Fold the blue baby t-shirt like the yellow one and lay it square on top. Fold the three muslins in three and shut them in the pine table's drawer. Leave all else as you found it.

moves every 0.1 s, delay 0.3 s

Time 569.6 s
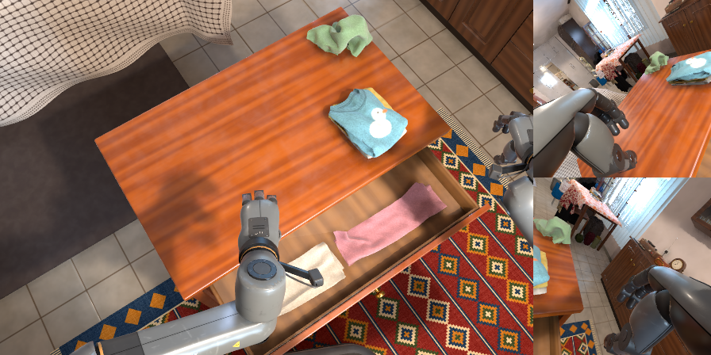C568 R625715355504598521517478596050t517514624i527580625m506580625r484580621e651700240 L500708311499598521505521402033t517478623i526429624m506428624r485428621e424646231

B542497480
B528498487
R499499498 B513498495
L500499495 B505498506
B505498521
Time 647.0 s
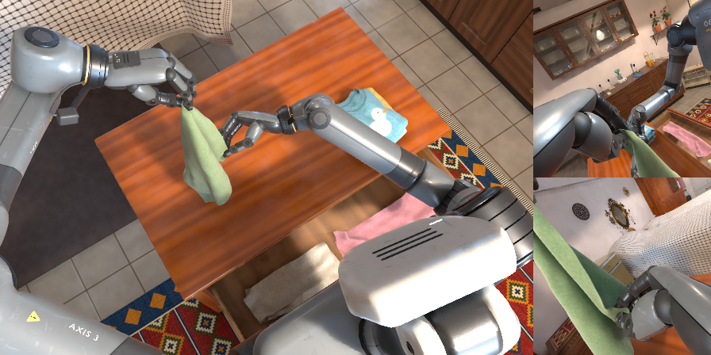C568 R476718350439531427424500565000t516546620i524557624m506555623r487553621e598714318 L464664348542591493413538468000t515452620i524446624m506443625r487450621e423614262

Rt505522488
Ri498481492
Rt505522488
hold
Rm500492497
hold
Rr500499500
Rt505523488
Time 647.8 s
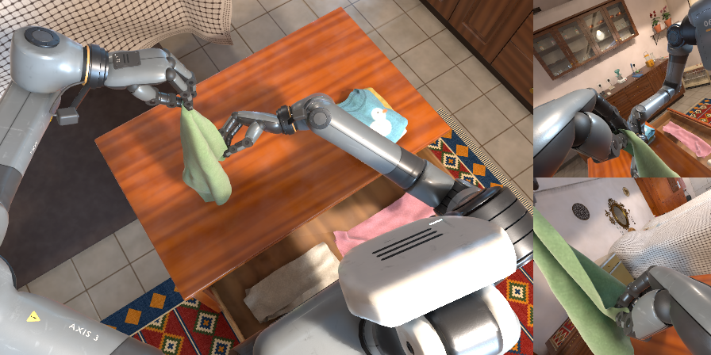C568 R476718350439531427424500565000t515547620i524557624m506555623r487552621e598714318 L464664348542591493413538468000t515452620i524446624m506443625r487450621e423614262

hold
hold
Ri498481492
hold
Rm500492496
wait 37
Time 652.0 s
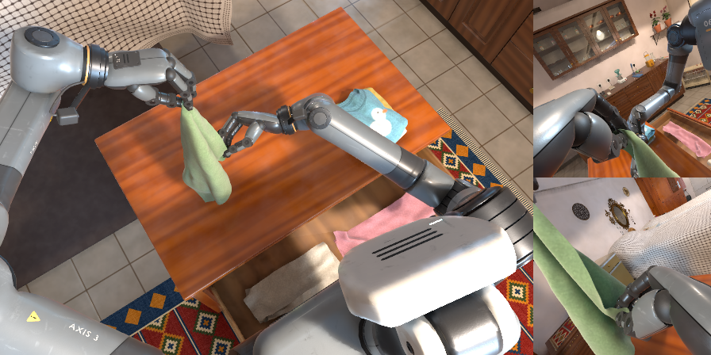C568 R476718350439531427424500565000t515547620i524557625m506554624r487551621e598714318 L464664348542591493413538468000t515452620i524446624m506443625r487450621e423614262

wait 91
R501500500 L499501499
R501500501501500499500 L499501499500499500500
R502499503502501498500 L498500499500497500500
R503497503502501498500 L498500499500495500500
R504496504503501498500 L497500499500494499500
R505496505504501498500 L496500499501493499500
R505495506504501497500 L496500499501492499500
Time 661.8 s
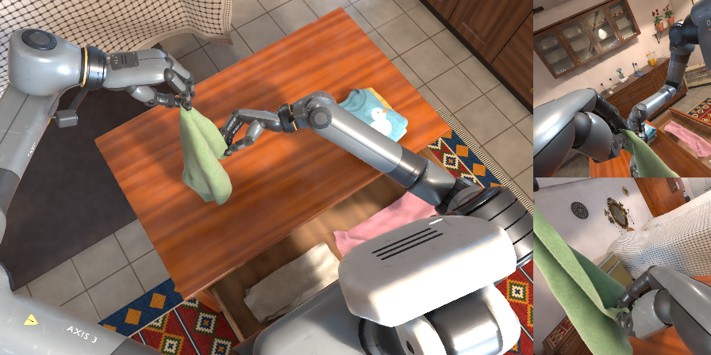C568 R477718351439533428424500565000t515547620i524557625m506554624r487551621e599714318 L463664348542591494414538465000t515452620i524446624m506443625r487450621e423614260

R505495506505502497500m500491496 L496500499500492499500
R505495505505502497500 L496500499500492500500
R506495505504501497500 L496500499500492500500
R506494506504501497500r500499500 L496500499500492499500
R505494506504501498500i498481491 L496501499500492499500
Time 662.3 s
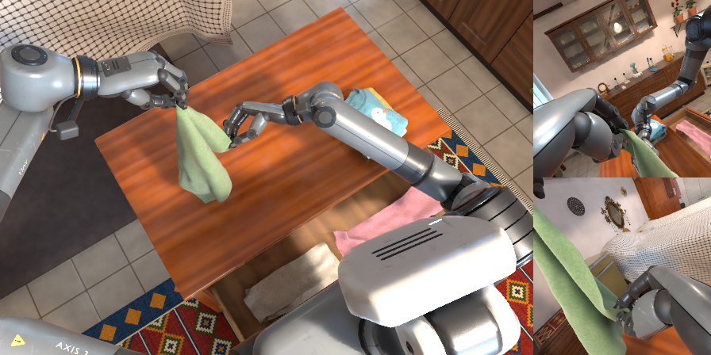C568 R480715354439542433426499567000t515548620i524556625m506555624r487551621e601712320 L461663347544590500420539454000t515452620i524445624m506444625r487450621e421613254

R504495506504501498500 L496501499500492499500
R504495506504502497500 L496501499500492499500
R505494505505502497500 L496501499500492500500
R505494505505501497500 L497501499500492500500
R504494505504501497500 L497501499500492499500
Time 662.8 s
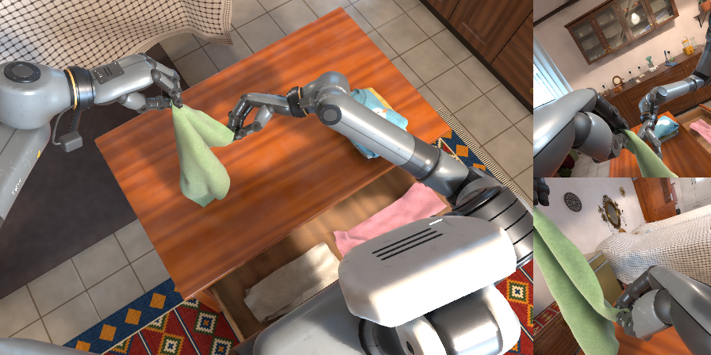C568 R483712358440550438427497568000t515548620i524556625m506554624r487550621e604710322 L459663347544589507429540442000t515452620i524445624m506444625r487450621e419613248

R504494506504501497500 L496501499500492499500
R504494506504501497500 L496501499500492499500
R504494505504502497500 L497501500500492499500
R504495505505502497500 L497501500500492500500
R505494505505502496500 L497501499500491501500
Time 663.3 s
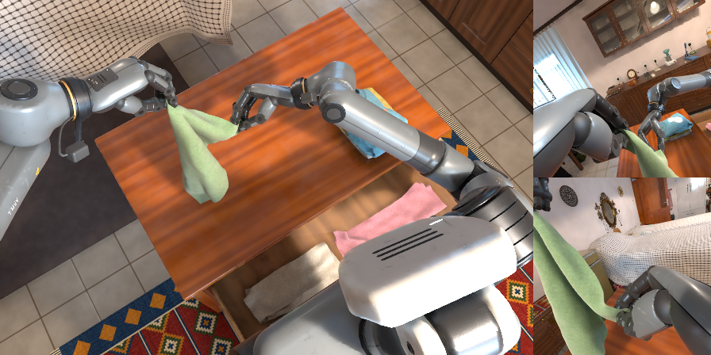C568 R485708361441558444429496570000t515548620i524556625m506554624r487550621e605707325 L457663347544589514439540432000t515452620i524445624m506444624r487450621e418613241

R505494505505502496500 L497501499500490502500
R504494505506502496500 L498502500500490502500
R504493505506502495500 L498503500500490501500
R504493505505503495500 L497503500501490501500
R504494505505503496500t506522488 L497503500501490501500
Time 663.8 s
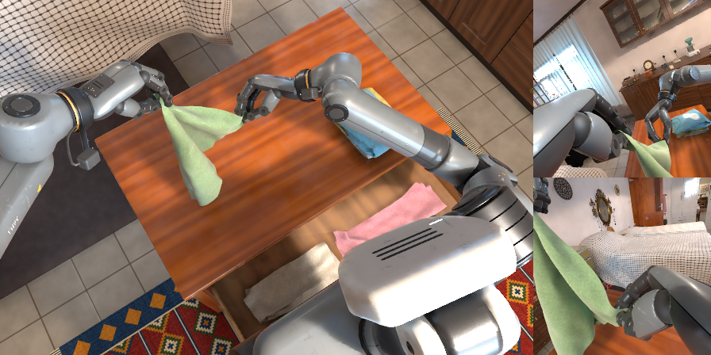C568 R488705364444567452431494572000t515548620i524556625m506554624r487550621e607705327 L455663347540589521451540422000t515452620i524445624m506444624r487450621e418613235

R504493505505502496500 L497504500500491501500
R504493505505502496500 L497504500500491502500
R504493505505502496500 L498504500500490502500
R504494505505502495500 L498505500500490501500
R503493505505503495500 L498505500500490501500
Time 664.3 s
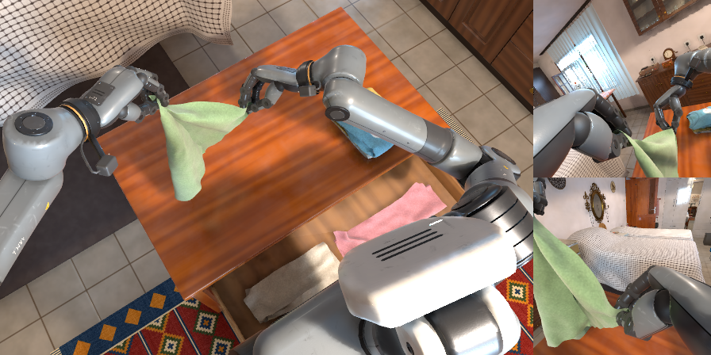C568 R490701367448576462434492575000t515548620i524556625m506554624r487550621e607703330 L453665348533590528465539415000t515452620i524445624m506445624r487450621e418613230

R503493504505503496500 L498505500500490501500
R503493504506502496500 L497505501500490502500
R502494504506502496500 L498505501500491502500
R502494504505502496500 L499505501500491501500
R502494504505502495500 L498505501500490501500
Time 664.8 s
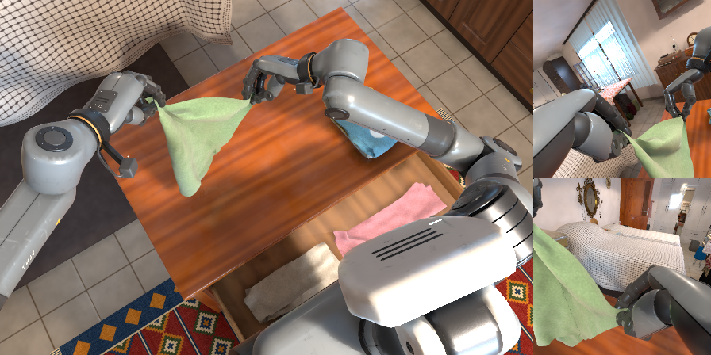C568 R492697370453583472437490577000t515548620i524556625m506554624r487550621e607700334 L452667348525591533481538410000t515452620i524445624m506445624r487450621e419611226

R501493504505503495500 L498505501499490502500
R500493503505503496500 L499504501499491502500
R500493503506503496500 L499504502499491501500e507488503
R501494503506502496500 L498505501498490501500e506490504
R500494503505502496500 L498507500497490502500e505491505
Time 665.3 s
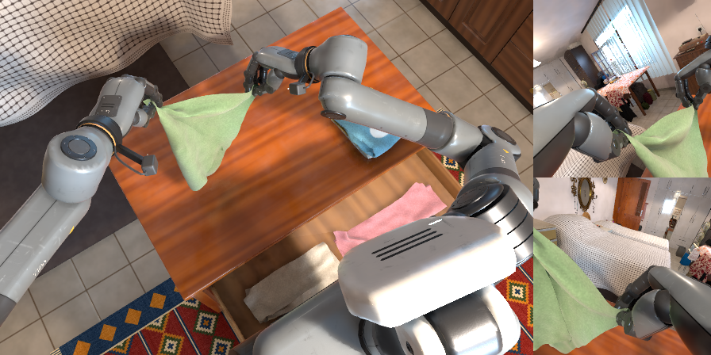C568 R493693373459590482440488579000t515548620i524556625m506554624r487550621e606696338 L450669348516592536497537407000t516452620i524445625m506445624r487450621e421606227

R500494502505503496500 L499506501498490502500e504493506
R500494503506503496500 L499506502498490502500e504494507
R500494503506503496500 L498506502498491502500e503495507
R500494503505503495500 L498506501498491502500e502497507
R500494503505503495500 L499506501498490502500e500499508
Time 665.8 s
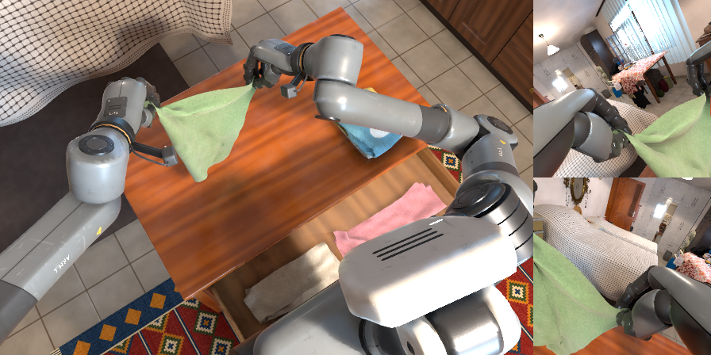C568 R493689375465594494442484580000t515548620i524556625m506554624r487550621e604693342 L449671349507593535513534407000t516452620i524444625m506445624r487450621e424602229

R499494502505503496500 L499507502497490502500e499500510
R499493502506503496500 L499507502497491502500e499501510
R500494503506502496500 L498507502498491502500e499502510
R499494503505502496500 L498507501498490502500e499502511
R499494502505503496500 L499507501498490502500e499502512
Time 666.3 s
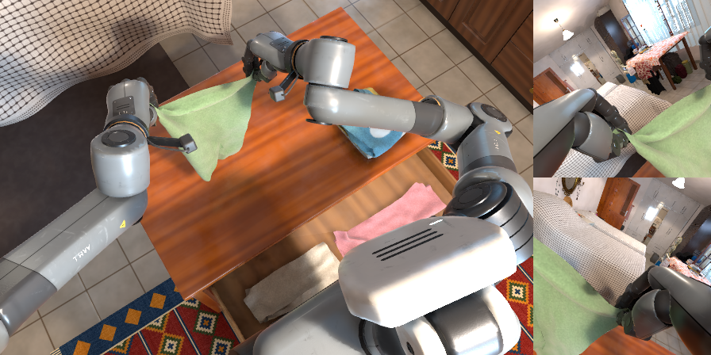C568 R493685377473596505446480582000t515548620i524556625m506554624r487550621e600689347 L448674349498595531529530409000t516451620i524444625m506445624r487450621e424602234

R499494502505503496500 L499508502498490502500e499503513
R499495502505503496500 L498508502498491502500e498504512
R499496502504502496500 L498506501498493501500
R499497502504502497500 L498505501499494501500
R500498501503501498500 L499504500499495501500
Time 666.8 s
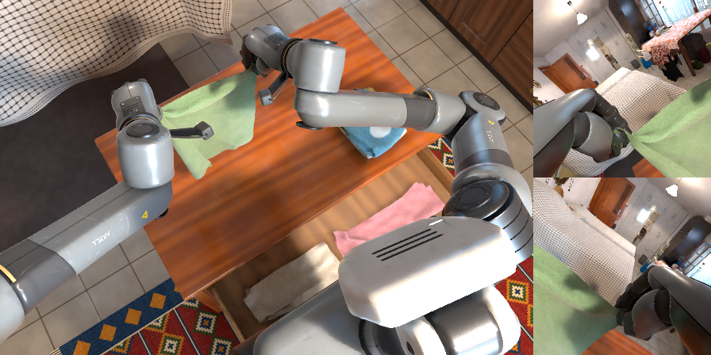C568 R493682378481597516448476582000t515548620i524556625m506554624r487550621e596686351 L447678350490596526543528414000t516451620i524444625m506445624r487450621e423604241

R500499501502501498500 L499503500499496501500
hold
R501501501500500500500
R501501500 L499501499
hold
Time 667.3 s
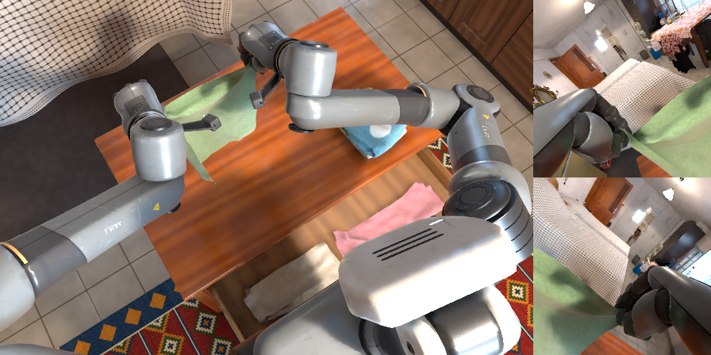C568 R493680379486597522449474582000t515548620i524556625m506554624r487550621e593683353 L446680350486596522551526418000t516451620i524444625m506445624r487450621e424604246

hold
hold
hold
hold
hold
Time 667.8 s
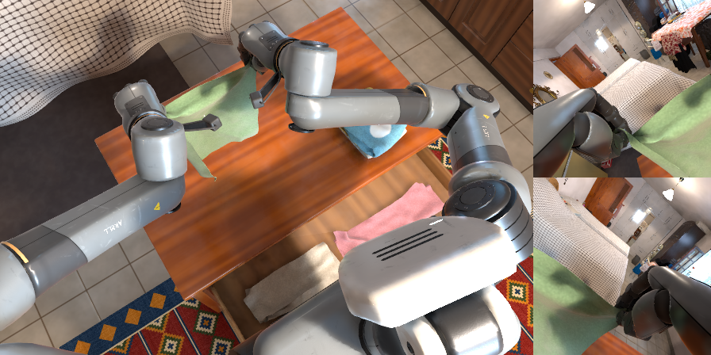C568 R493680379486597522449474582000t515548620i524556625m506554624r487550621e593683353 L446680350486596522551526418000t516451620i524444625m506445624r487450621e424604247

hold
hold
hold
hold
hold
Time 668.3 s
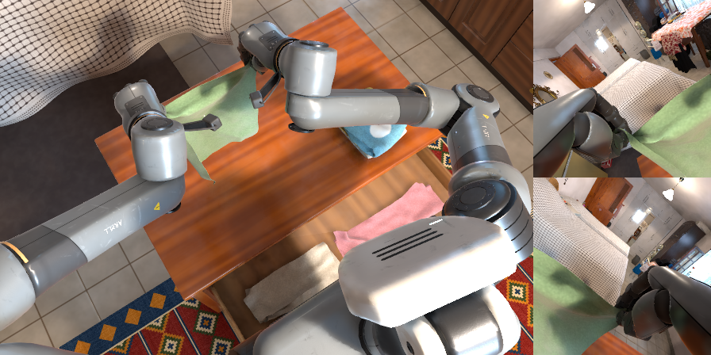C568 R493680379486597522449474582000t515548620i524556625m506554624r487550621e593683353 L446680350486596522551526418000t516451620i524444625m506445624r487450621e424604247

hold
hold
hold
hold
hold
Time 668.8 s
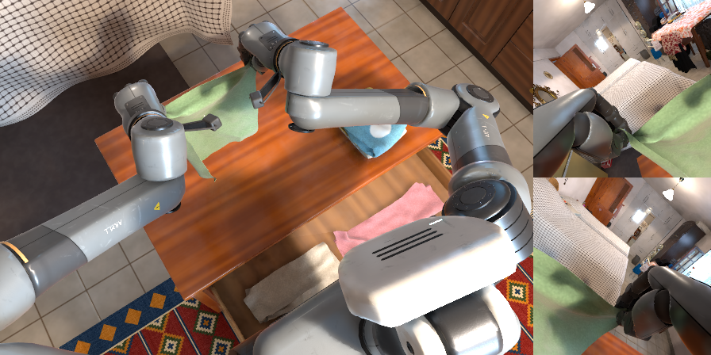C568 R493680379486597522449474582000t515548620i524556625m506554624r487550621e593683353 L446680350486596522551526418000t516451620i524444625m506445624r487450621e424604247

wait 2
L499501499500501500500
R501502500 L499501499500503500500
R501502499 L500502498501505500500
R501502499 L500503498501507500500
R502503498 L500503498501509500500
R502503498 L501503497502511499500
R501503498 L501503497502513499500e490515481
R501503497499501499500 L500503497502513500500
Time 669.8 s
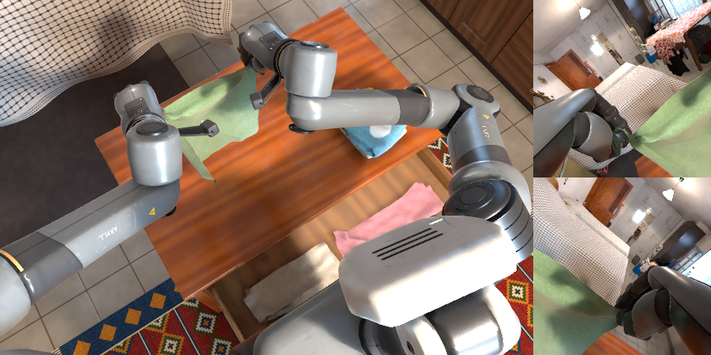C568 R493680379486597522449474582000t515548620i524556625m506554624r487550621e593683353 L447680350488596524545527415000t516451620i524444625m506445624r487450621e422606244

R501503497 L500503497502513500500
R501502497 L501503497502513499500
R501503497 L502503498502513499500
R501503498 L502503498502513499500
R501503498 L501503497501513499500
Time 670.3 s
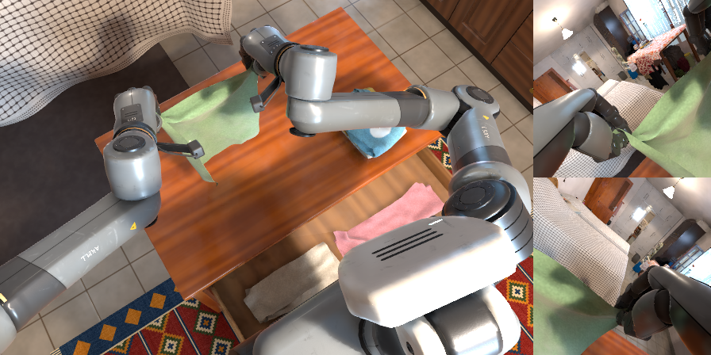C568 R493681377487597521449475583000t515548620i524556625m506554624r487550621e593684353 L447681349494595529525530408000t516451620i524444625m506445624r487450621e418612236

R501502497499500500500 L500503497501513500500
R501502497 L500503498502513500500
R501503498 L501503498502512499500
R501503498 L501503498502512500500
R501502498 L501503498502512500500
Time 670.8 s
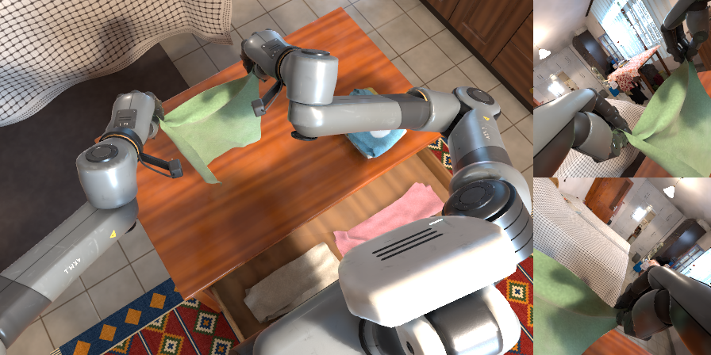C568 R494682376487597521449476583000t515548620i524556625m506554624r487550621e593684352 L448682348503595532503532405000t515451620i524445624m506444624r487450621e417615230

R501502498 L501503497502512500500
R501503498 L501503497502512501500
R502503498 L501503498502512501500
R502502498499500499500 L500503499501511500500
R501502498 L501503498501511500500
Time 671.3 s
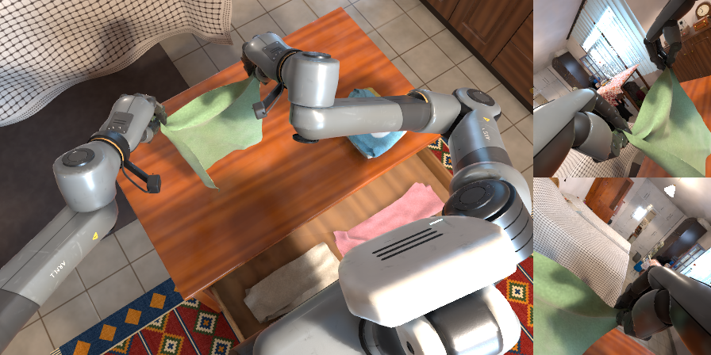C568 R494682375487597520449476583000t515548620i524556625m506554624r487550621e594685352 L449683347511593534481536409000t515451620i524446624m506444624r487450621e416618228

R501502498 L501502498502512501500
R501502498 L500503498502512501500e499503504
R501502498 L501503498502512501500
R501503498 L501503498501511501500
R502503498e501496501 L501503499501511500500
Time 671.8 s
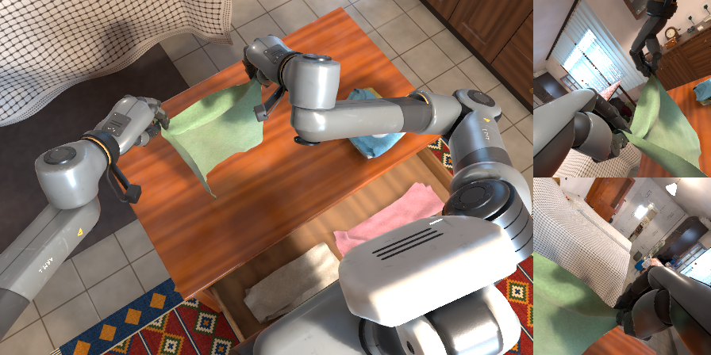C568 R495683374488597519449477583000t515548620i524556625m506554624r487550621e594685352 L450683346518592534461539416000t514451620i524446624m506443624r487450621e416618229

L501503499502512500500
R501502499499501500500 L500502498502512501500
R501502498 L500503498502511501500
R501502497 L500503499502511501500
R501502498 L501502499501512501500
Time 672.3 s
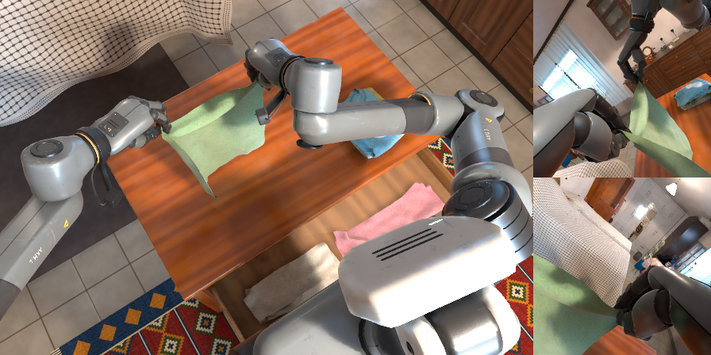C568 R496684373488597520449477583000t515548620i524556625m506554624r487550621e595685352 L450684345524591533443541429000t514451620i524447624m506443625r487450621e415620232

R501502498 L501502498501512501500
R502502498 L502503497501512500500
R502502498 L500502499502512500500
R501502498500500499500 L500502498502512501500
L500502499501511501500
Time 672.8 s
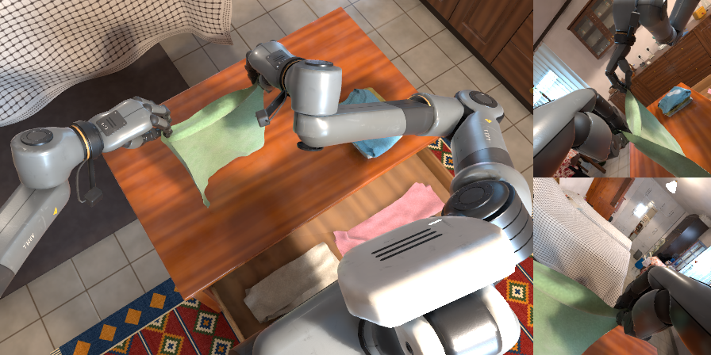C568 R496685372488598519450478584000t515548620i524556625m506554624r487550621e595685351 L451685344529591530428542445000t514451620i524447624m506441625r487450621e415620237

R501502499 L501503499501511501500
R502503498499500500500 L501503499502512500500
L501502498502511500500
R501502499 L500501499501510501500
R501502498 L501501499501509501500
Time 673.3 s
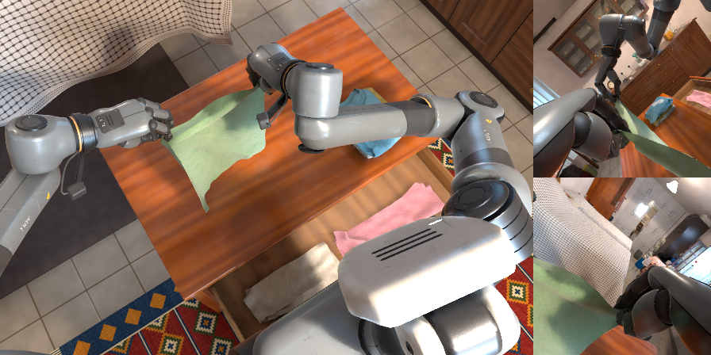C568 R497685371489598519450478584000t515548620i524556625m506554624r487550621e596686351 L451685343535590526417542464000t513451620i524448623m506442625r487450621e415622244

L500503499501508501500t508479489
L500502500501506500500
L500501500
L501501499500501500500
L500501499500501500500
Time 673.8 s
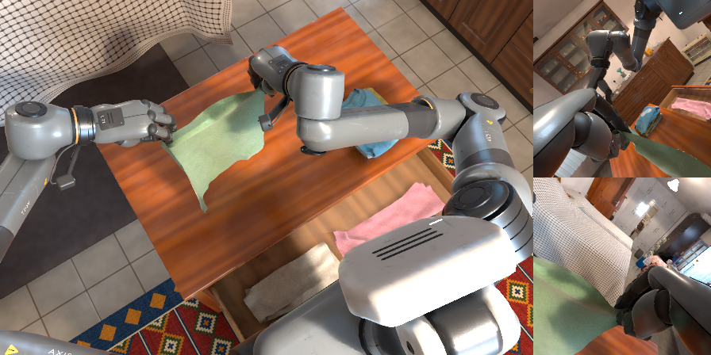C568 R497686370489598518450479584000t515548620i524556625m506554624r487550621e596686351 L451686343538590522411542481000t513451620i524448623m506441626r487450621e415623250

hold
hold
hold
hold
hold
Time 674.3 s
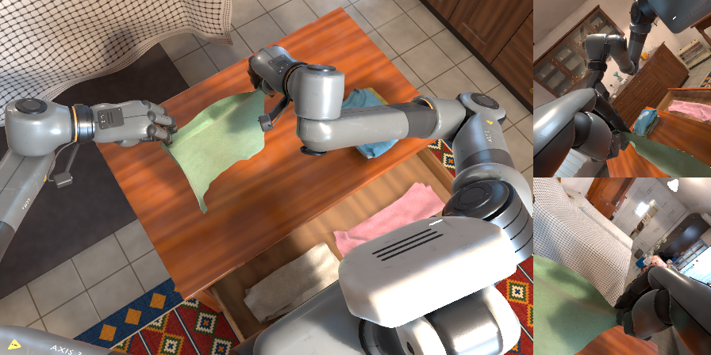C568 R497686370489598518450479584000t515548620i524556625m506554624r487550621e596686351 L451686342539590521411543484000t513451620i524448623m506441626r487450621e416624251

B495500500
B484500500
B470500499
B459500499
L504497494 B450500499
B443500499
B439500498
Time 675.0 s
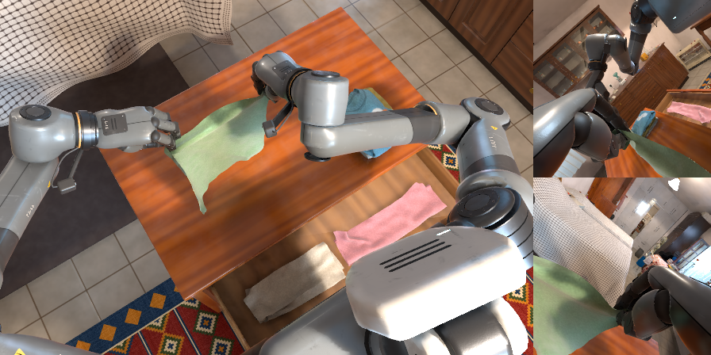C568 R500687366489598517450480584000t515548620i524556625m506554624r487550621e600686345 L454687338540590520411543484000t513451620i524448623m506441626r487450621e419624246

B438500498
B441500498
B447500498
B456500499
B467500499
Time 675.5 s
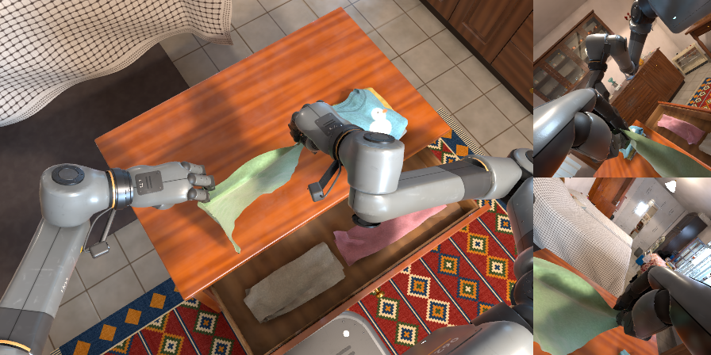C568 R518686338489598518450479584000t515548620i524556625m506554624r487550621e617686318 L472686311539590521411543485000t513451620i524448623m506441626r487450621e436624220

B480500500
B492500500
hold
hold
hold
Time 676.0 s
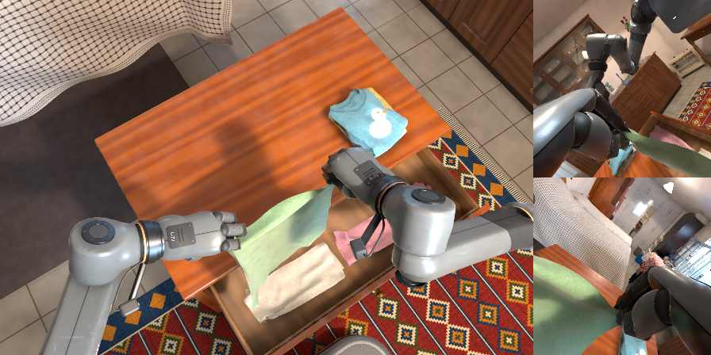C568 R531685319489598518450479584000t515548620i524556625m506554624r487550621e629686300 L485685292539590521411543485000t513451620i524448623m506441626r487450621e447624202

R501500498
hold
hold
hold
R500502500 L500502500500501500500
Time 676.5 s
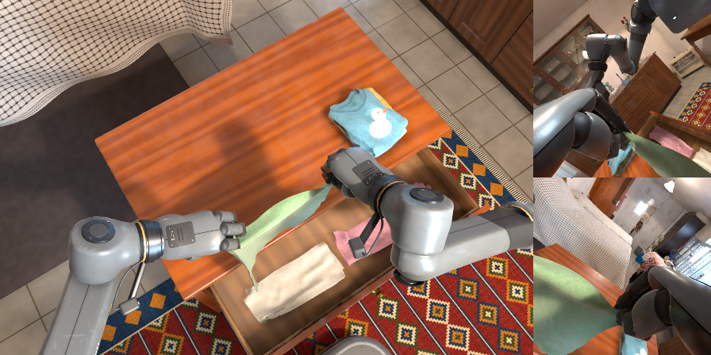C568 R530686320489598518450479584000t515548620i524556625m506554624r487550621e629686300 L484686293540590520411543485000t513451620i524448623m506441626r487450621e447624202

R501502498 L501502497500503501500
R502503496499500499500 L501503495501505502500
R502505495 L501504494501506502500
R502506494498500499500 L502506494501508502500
R502507493498500499500 L502507493501510503500m500513494r500501500
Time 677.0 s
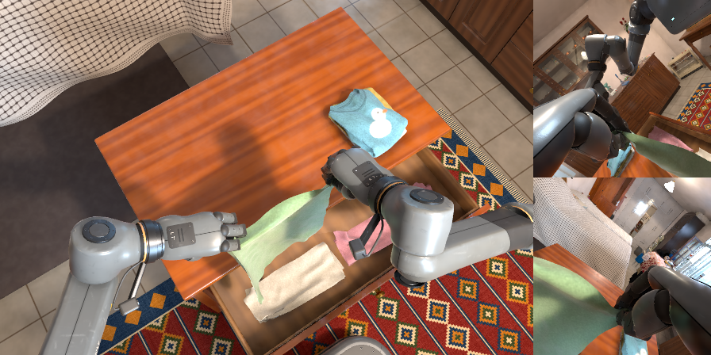C568 R530686320489598518450479584000t515548620i524556625m506554624r487550621e629686299 L484686292539590520410542487000t513451620i524448623m506441626r487450621e447624202

R503507492498500499500 L502507491502511503500
R504507492498500498500 L503507490502512503500
R504507491498499498500 L503507490501512504500
R503507491498499499500 L502507491501511504500
R503507493498500499500 L502506492502511503500
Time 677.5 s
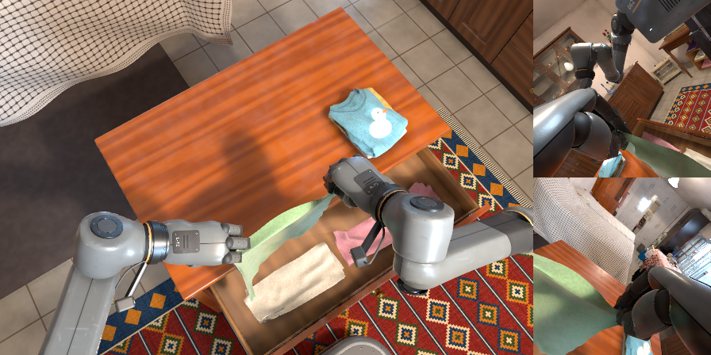C568 R532689316491598515450483585000t515548620i524556625m506554624r487550621e630687298 L485689288538591516408538503000t512451620i524448623m506441626r487450621e448624204

R503507493498500498500 L502506492502510503500
R502507493498500498500 L502506493501509503500
R502505495498500499500 L501505493500507502500
R502504496 L501504495500505501500
L501503497500504501500
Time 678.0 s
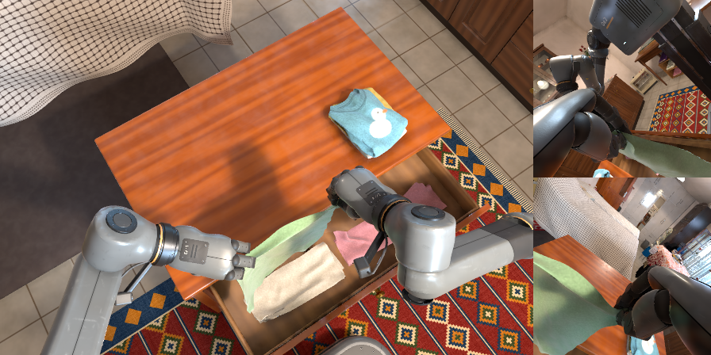C568 R533692311493599511449487585000t515548620i524556625m506554624r487550621e630689297 L486692283535593512408532524000t512451620i524449623m506441626r487451621e449624207

R501502499
hold
hold
hold
hold
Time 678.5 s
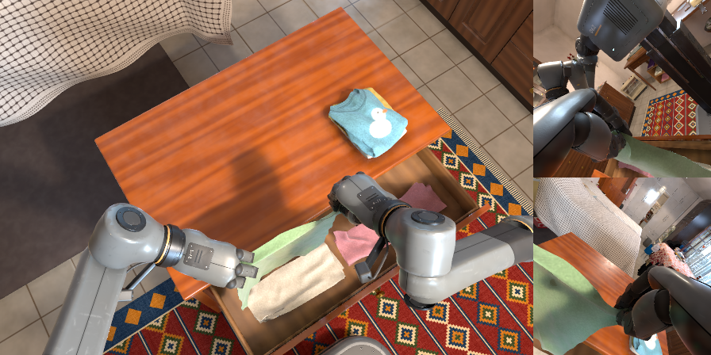C568 R534694309494599509449489585000t515548620i524556625m506554624r487550621e631690297 L487694281534593509410530532000t512451620i524449623m506441626r487451621e449624208

hold
Li499515493
hold
hold
Lt509478488
